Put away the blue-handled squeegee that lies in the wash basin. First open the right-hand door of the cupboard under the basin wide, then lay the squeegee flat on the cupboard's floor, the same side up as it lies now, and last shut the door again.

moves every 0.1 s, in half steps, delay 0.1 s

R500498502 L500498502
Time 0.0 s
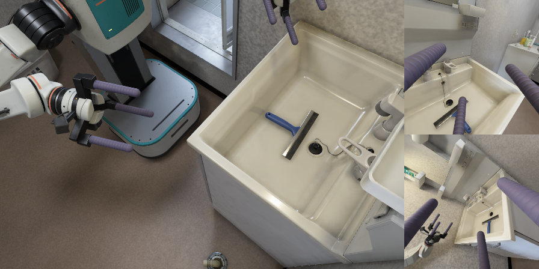C562 R458621322596507474474517405116e304647348 L548624384512507401407466487116e488551495

R507506509502500502500
R516520516508498505490
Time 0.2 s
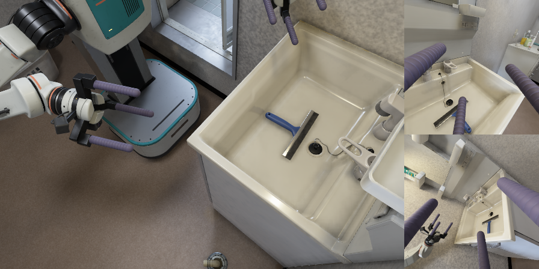C562 R459621322596508475474518405116e304646348 L549624384512507401407466486116e488551494

R531538527513498509500 L500498504
R546556541518496516473
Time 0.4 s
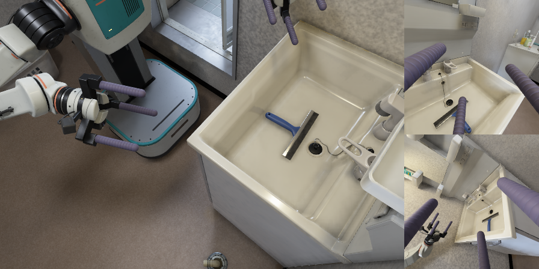C562 R461624324596510476474521406116e305645347 L548624384512507401407466486116e488551494

R553566552522496520500
R552572558526496523479
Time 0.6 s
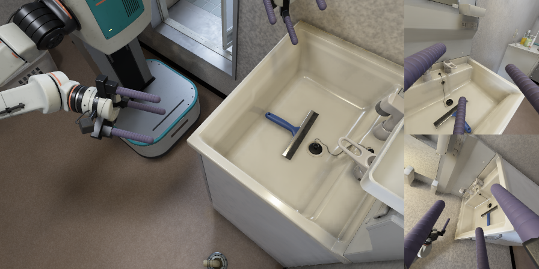C562 R466631329596519478474526407089e308639344 L548624385512507401407466486116e488551495

R548576563528496523500
R543576567526496523486
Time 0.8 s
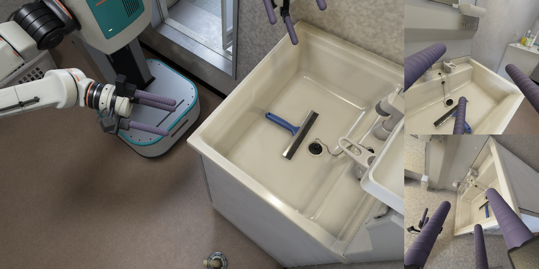C562 R472640335594529482473533410070e313630339 L549624385512507401407466486116e487551495

R539576568526496523500
R535576572526498523500
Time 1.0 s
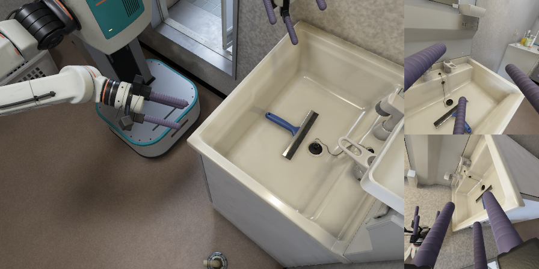C562 R477648342591539487471540413058e320621336 L548624385512507401407466486116e487551495

R530576574524500523500
R526578573524502521500
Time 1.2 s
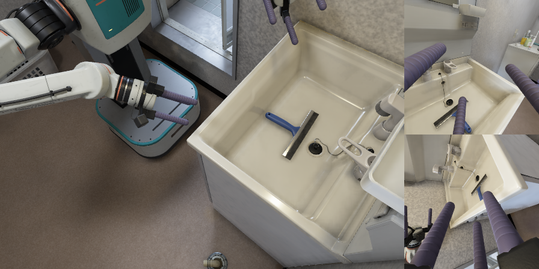C562 R481657350588547491467546417058e329614333 L549624385512507401407466486116e487551495

R525576571520506516500
R523576569519508514497
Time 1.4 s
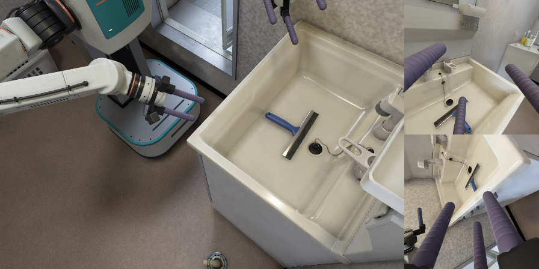C562 R484666358584554495462550422058e338609330 L549624385512507401407466486116e487551495

R523578565515512510500
R524578561512514505500
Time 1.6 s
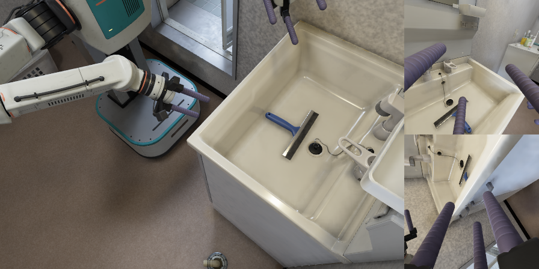C562 R487675365581559495457553427056e348608328 L549624385512507401407466486116e487551495

R525576551510518501500
R526572537509520495500
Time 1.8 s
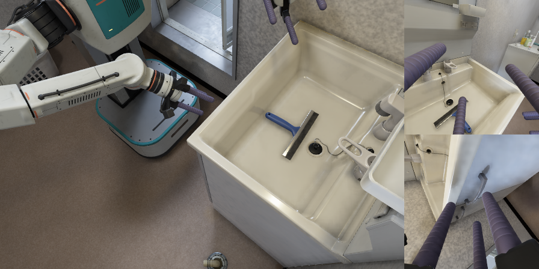C562 R490684371579561493452555432055e360610325 L549624385512507401407466486116e487551495

R526564525505520492500
R521550510503516492500
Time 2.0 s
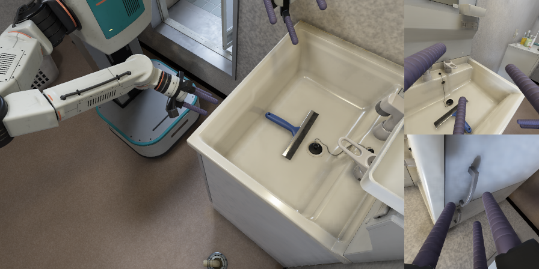C562 R493692375580559489448558438055e370616324 L549624385512507401407466486116e487551495

R516534504501510492500
R506514501500506496500
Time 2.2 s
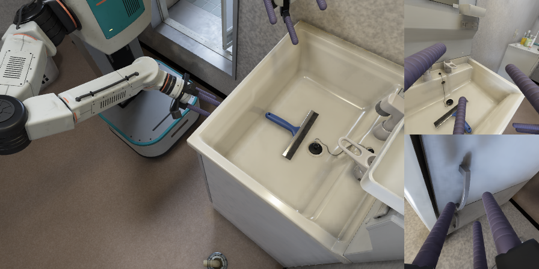C562 R495697376581557485446560442055e378621324 L549624385512507401407466486116e487551495

hold
hold
